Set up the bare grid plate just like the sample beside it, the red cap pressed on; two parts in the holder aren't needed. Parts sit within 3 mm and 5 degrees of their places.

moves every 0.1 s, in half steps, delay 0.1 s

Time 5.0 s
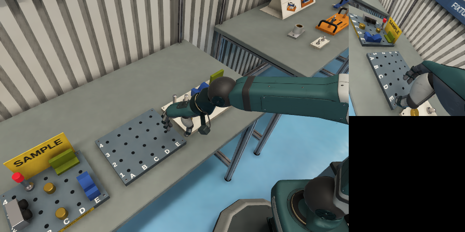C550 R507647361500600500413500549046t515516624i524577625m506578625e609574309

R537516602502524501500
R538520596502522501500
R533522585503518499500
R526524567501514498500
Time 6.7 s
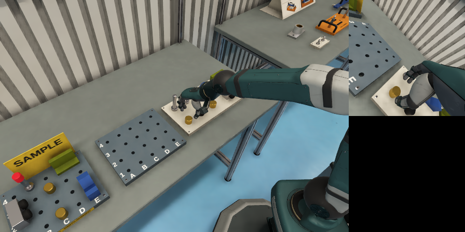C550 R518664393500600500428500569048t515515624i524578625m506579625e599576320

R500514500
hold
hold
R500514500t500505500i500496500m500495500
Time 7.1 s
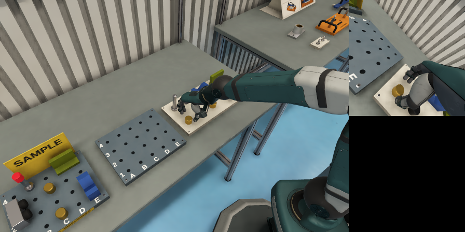C550 R517668393500600500428500569048t515515624i524578625m506579625e598576321

R500528500
R500530500i500496500
R501522498t500504500i500496500m500495500
Ri500496500m500495500
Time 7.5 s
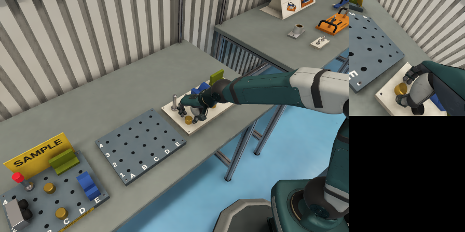C550 R517673393500600500428500569040t515520624i524574625m506574625e596576323

R500504500t500503500i500496500
Rt500503500i500496500m500495500
R500500500t500503500i500496500m500495500
Rt500503500i500496500
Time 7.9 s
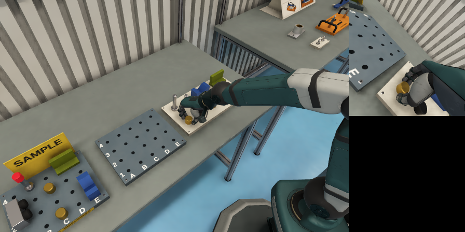C550 R518674393500600500428500569031t515523624i524569625m506569625e596577323

Rt500504500i500496500m500495500
Rt500504500i500496500m500495500
Rt499500500i500501500m501500500
Rt500507498i499498499m500498498
Rt501513496i499495498m500495497
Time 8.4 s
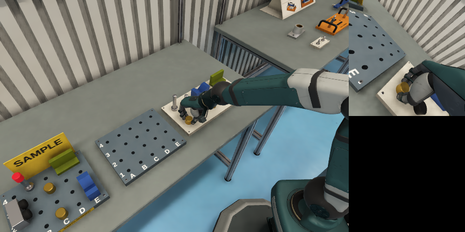C550 R517674393500600500428500569026t515525625i524566625m506565626e596577323

Rt501517496i499493498m499492497
Rt501515496
R500496500t501515496i499492498m500492497
R498476499
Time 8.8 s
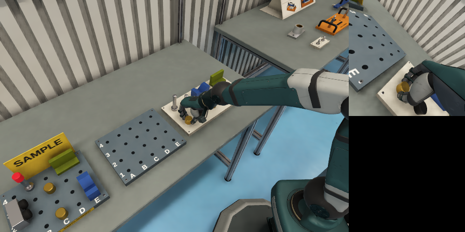C550 R518674393500600500428500569023t516527624i524565625m506564625e596577323

R494456495500498500500
R473452470500490500500
R451458443500482500500
R435470426500478500500
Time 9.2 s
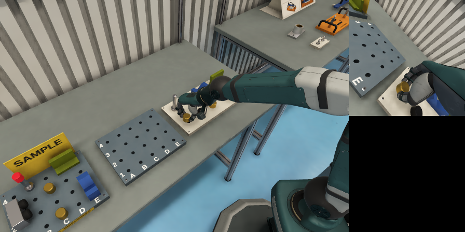C550 R514666388500600500424500565023t516527624i524565625m506564625e598576320

R430482419500478500500
R426492417499476502500
R425496414500476500500
R426502417500478500500
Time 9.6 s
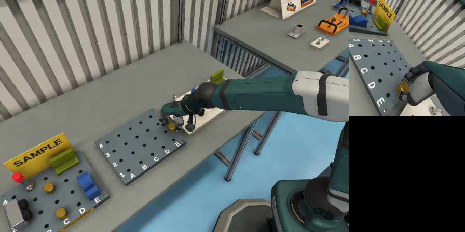C550 R499663372500600501414500551023t516527624i524565625m507564625e596576318

R432508422499480502500
R443514432499484502500
R456518446499488502500
R473522466499492502500
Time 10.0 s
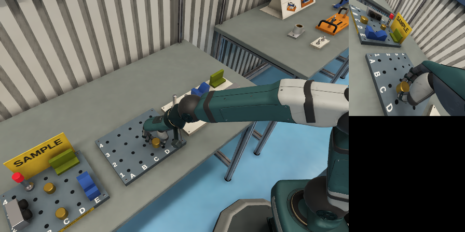C550 R486665357500600500408500539023t516527624i524565625m507564625e590577318

R487520482
R495512493
hold
hold
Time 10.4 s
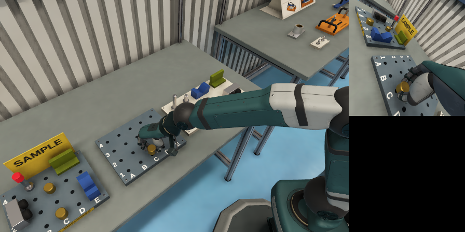C550 R483668354500600500407499536023t516527624i524565625m507564625e586578318

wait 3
R501502498
R501506498
R500508500
R500510500
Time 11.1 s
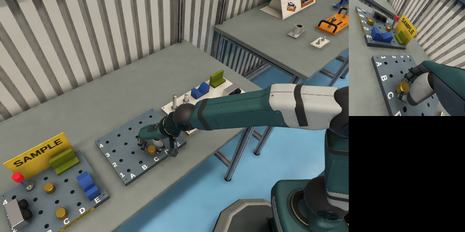C550 R483669354499600500407499536023t516527624i524565625m507564625e586578318

R502510501
R502510501
R500510500
R500512500
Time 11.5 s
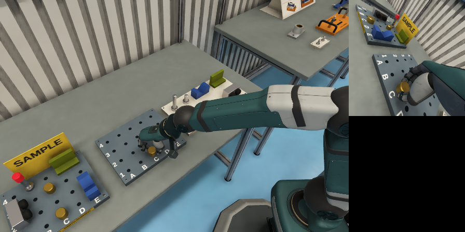C550 R483671354499600500407499536023t516527624i524565625m507564625e585579318

R500510500
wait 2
Rt501511498i499495499m500494498
Rt500503500i500499500m500498500
R500498500t500499500i500501500m500501500
Rt500497500i500503500m500503500
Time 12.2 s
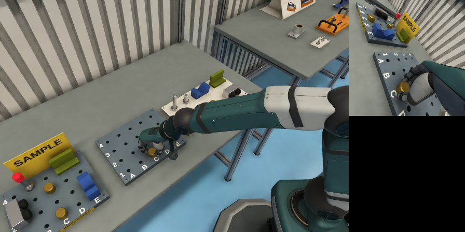C550 R483673354499600500407499536024t516526624i524566625m507565625e584579319

R500496500t500495500i500505500m500507500
R500490500t500488500i500512500m500514500
R500472500t500491500i500510500m500511500
R504458505
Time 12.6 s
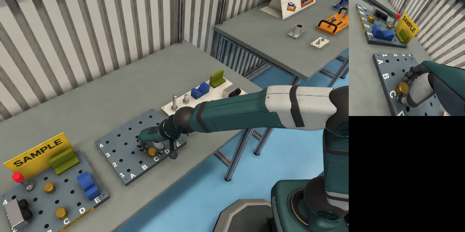C550 R483671354499600500407499536041t515518624i524574625m507575626e585579318

R527456525500508500500
R550462551498514499500
R567474566498518499500
R572484573501520498500
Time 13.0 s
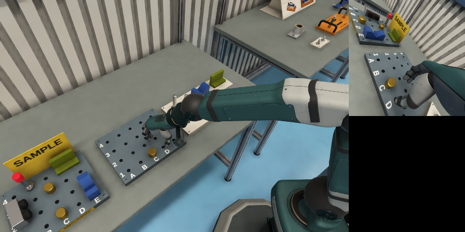C550 R490662361499600500410500543049t515515624i524578625m507579625e591577317

R575490577500522500500
R579494579500524500500
R578496581501524498500
R578498581501524498500
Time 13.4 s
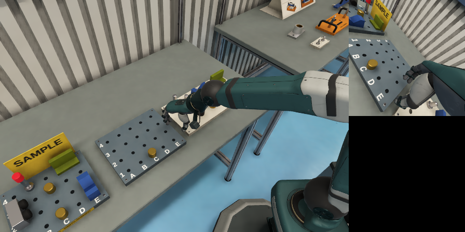C550 R506660377499600500419499558049t515515624i524578625m507579625e599575316

R579500582501524498500
R581502583501524498500
R579504582501524498500
R579506582501524498500
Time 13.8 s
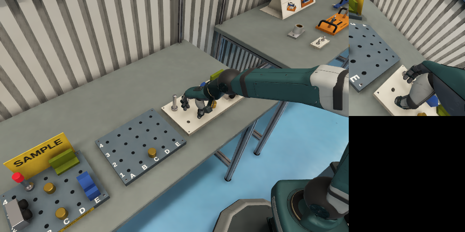C550 R523660393500600500430500572049t515515624i524578625m507579625e603575317

R579508579500524500500
R576510575500524500500
R565514565501520498500
R553516554503514499500
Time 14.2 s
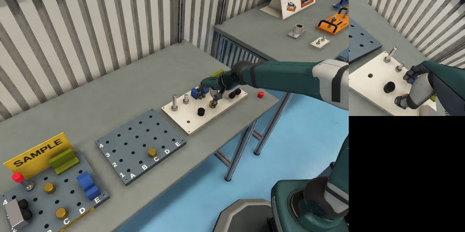C550 R538662408500600499444500583049t515515624i524578625m507579625e603575319

R537518537503510499500
R525520522
R512514511
R505506503500502500500
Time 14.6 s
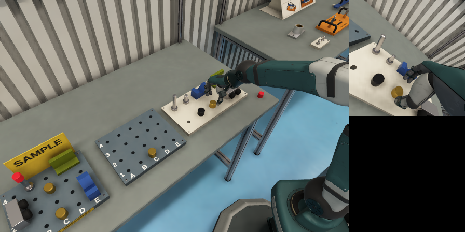C550 R544666415500600500449500586049t515515624i524578625m507579625e603576323

hold
hold
R502516501t500506500i500495500m500495500
R502534501
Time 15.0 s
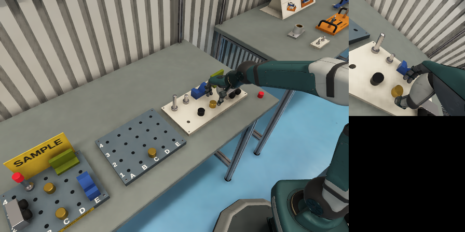C550 R545667415500600500450500586048t515515624i524578625m507579625e603576323

R500536500m500495500
R500528500t500504500i500496500m500495500
R500514500t500504500i500496500m500495500
Ri500496500m500495500
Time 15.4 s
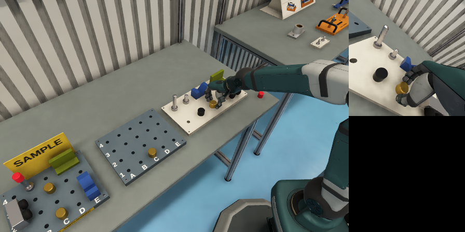C550 R545674415500600500450500586036t516521624i524572625m507572625e601576326

Rt500504500i500496500m500495500
Rt500504500i500496500m500495500
Rt499504500i500496500m500495500
Rt499501500i500496500m500495500
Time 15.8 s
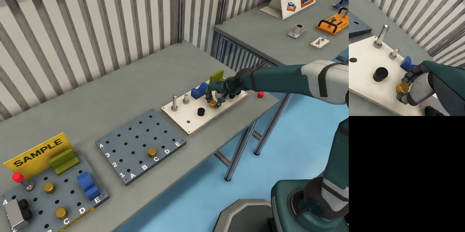C550 R545674415500600500450500586026t516525624i524567625m507566625e601576326

Rt500499500i500496500m500499500
Rt500506499i499498500m500497499
Rt501514497i499497499m499495498
Rt502520495i499494498m499492497
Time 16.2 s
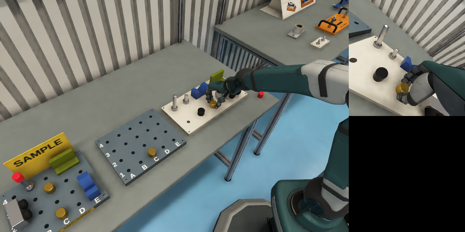C550 R545674415500600500450500586025t515525625i524565626m507564626e601576326

Rt502518495
Rt501518495i499491497m500491496
R500498500
R500480500t501517495
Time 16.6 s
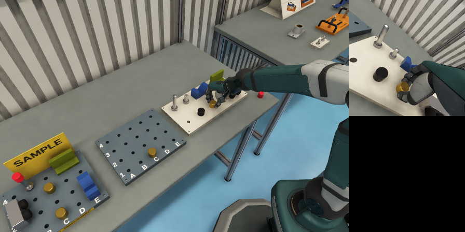C550 R545674415500600500450500586022t515527624i524565625m506564625e601576326

R496458498500498500500i498492498
R477440488500494500500
R456434477500488500500
R434446466500484500500
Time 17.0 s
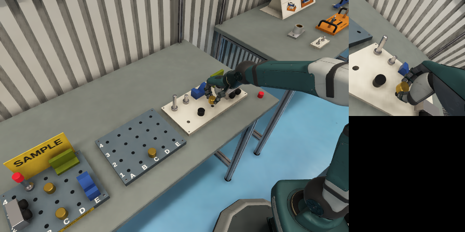C550 R541664413500600500447500585022t515527624i524565625m506564625e602576323

R419464456500480500500
R412480452500478500500
R409488450500478500500
R406494447499480502500
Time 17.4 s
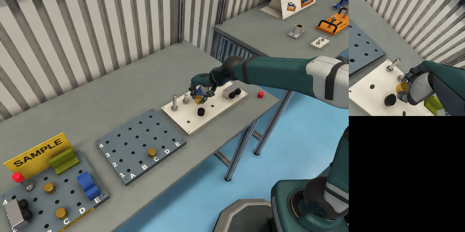C550 R525657405501600500435500576022t515527624i524565625m506564625e601575321

R406498447499480502500
R406502447500480500500
R406506447500480500500
R406510447499480502500
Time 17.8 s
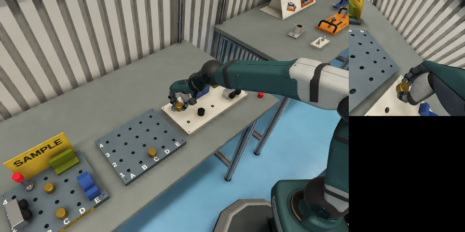C550 R505657394501600500424500565022t515527624i524565625m506564625e595577323

R406512447499482502500
R406514447499482502500
R408516448501482503500
R413520451501484503500
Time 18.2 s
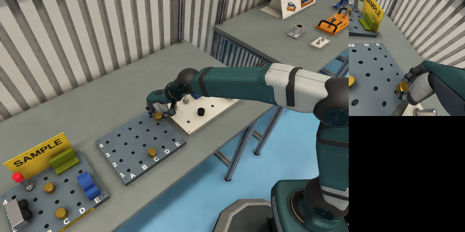C550 R486660384501600500415501553022t515527624i524565625m506564625e584580326

R422522455499486502500
R436524462499490502500
R450524470499492502500
R469522482
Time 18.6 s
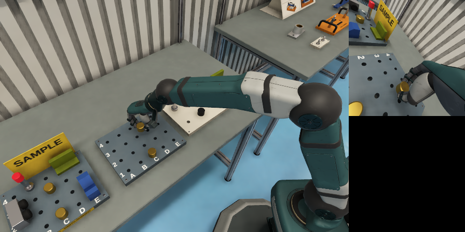C550 R470665375500600500411500545022t515527624i524565625m506564625e574585327

R486518493500498500500
R496510495
hold
hold
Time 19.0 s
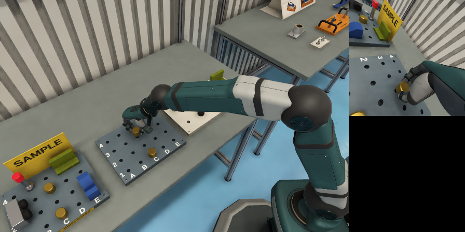C550 R467668374500600500410500544022t515527624i524565625m506564625e570587328

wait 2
R500502500
R498506499
R498508499
R500508500
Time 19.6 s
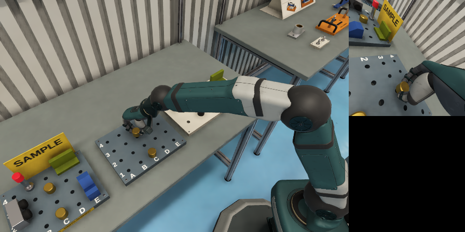C550 R467669373500600500410500544022t515527624i524565625m506564625e570587328

R502510501
R500510500
R501510498
R501510498
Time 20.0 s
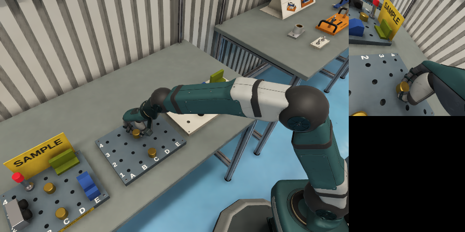C550 R467671373500600500410500544022t515527624i524565625m506564625e569588328

R500508500
R500504500
hold
hold
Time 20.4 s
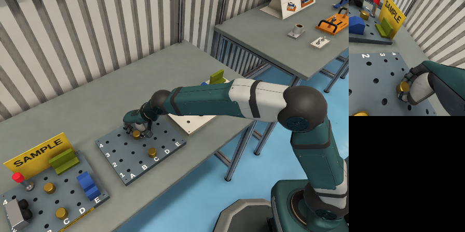C550 R467673373500600500410500544022t515527624i524565625m506564625e569588329

R500500500t500516496i499492498m500492497
Rt500508498i500496499m500496499
Rt500499500i500501500m500501500
R500498500t500498500i500503500m500502500
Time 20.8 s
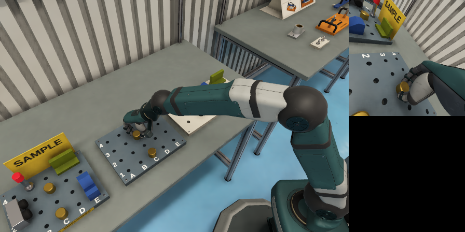C550 R467673373500600500410500544023t515527624i524565625m507564626e569588329

Rt500496500i499505500m500504500
R500496500t500491500i500510500m500511500
R500490500i500507500
R500472500t500495500m500507500
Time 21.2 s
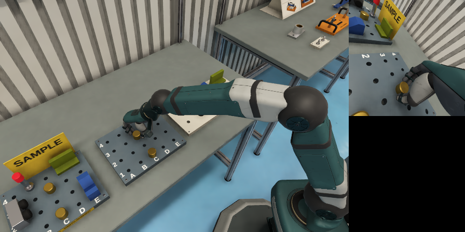C550 R467672373500600500410500544037t515521625i524573625m507572626e569588328

R504454505t500499500m500502500
R524444524500506500500
R544444545500512500500
R558450562500514500500
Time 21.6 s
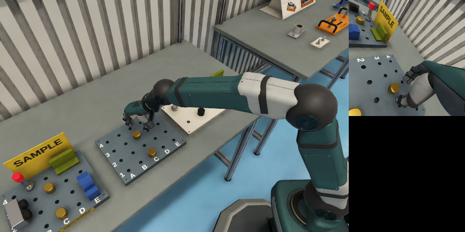C550 R471662377500600500411500546043t515518625i524575625m507576626e573586328

R567460571500516500500
R571468575500518500500
R573472576500520500500
R575478577500520500500
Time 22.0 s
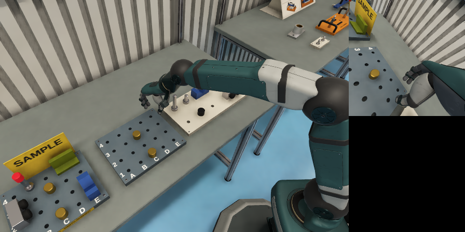C550 R485654391499600500418500558043t515518625i524575625m507576626e581582329

R574484579501518498500
R570500574501518498500
R562520563501516498500
R538544540
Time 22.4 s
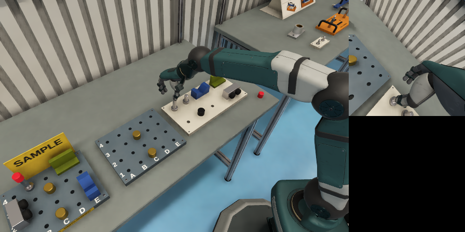C550 R500652407500600500427500568043t515518625i524575625m507576626e587581331

R514558516500504500500
R504552505
R504536502
R502518501
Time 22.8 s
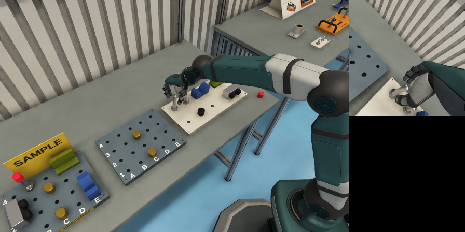C550 R503663410500600500429500571043t515518625i524575625m507576626e586582333

hold
R500500500
hold
R500504500t500506500i500495500m500494500
R500518500
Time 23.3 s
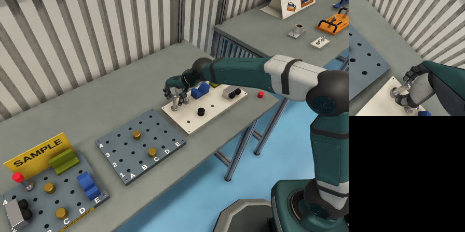C550 R503664410500600500429500571042t515518625i524575625m507576626e586582334

R500532500t500506500i500495500m500494500
R500534500t500505500i500495500m500494500
R501528498t500504500i500495500m500494500
Rt500504500i500495500m500494500
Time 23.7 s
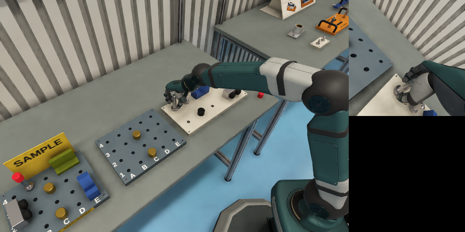C550 R503670410500600500429500571028t515525625i524568625m507568626e584583335

R500504500t500505500i500495500m500494500
Rt500505500i500495500m500494500
Rt500505500i500495500m500494500
Rt500505500i500495500m500494500
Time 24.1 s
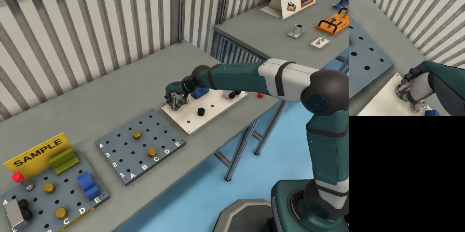C550 R503672410500600500429500571016t515530625i524562625m507560626e584583336

Rt500505500i500495500m500494500
Rt500500499i500495500
Ri500494500m500499499
Rt500509498i499497499m499495498
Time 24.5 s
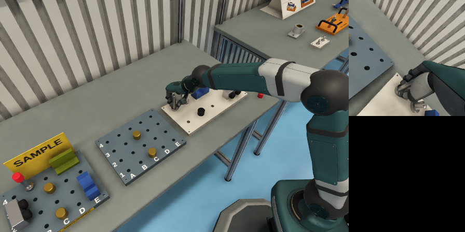C550 R503671410500600500429500571010t515531625i524557626m507556627e584583336

Rt501517496i499496498m499493497
Rm499493497
Ri499495498
Rt501513496m500493496
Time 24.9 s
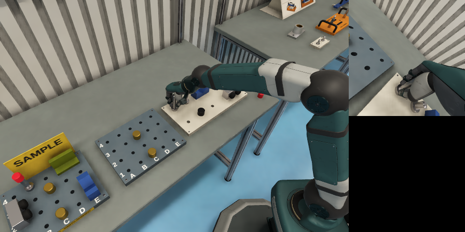C550 R503672410500600500429500571007t516534625i524557626m506556626e584583336

hold
R500496500
R498478499
R494458495500498500500
R467454476500492500500t500514495i498493497m499492496
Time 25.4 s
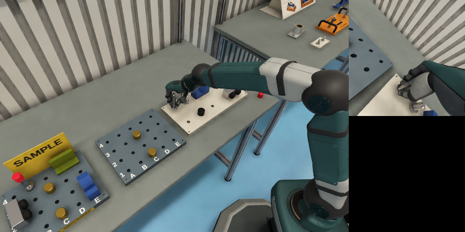C550 R503669410500600500429500570007t516534625i524557626m506556626e584583335

R434458457500484500500
R416472445502482501500t500515495
R411482441502482501500t500516495i498492497m500491496
R408488439499482502500t501517494i498491497
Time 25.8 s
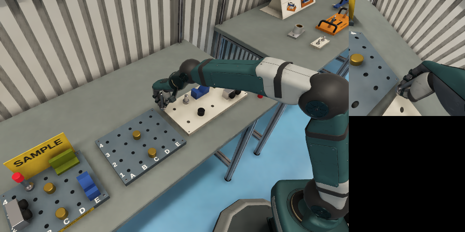C550 R489661401500600501422499562007t516535624i524557625m506556626e581583333

R406492438499482502500
R409498437501482503500t500517494
R409500437501482503500
R412504439501484503500
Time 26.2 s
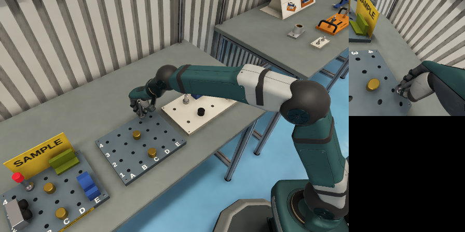C550 R469660388499600501414499551007t516535624i523558626m506556626e572588332

R417508443499486502500
R433512452499488502500
R448516462501490503500
R467518476
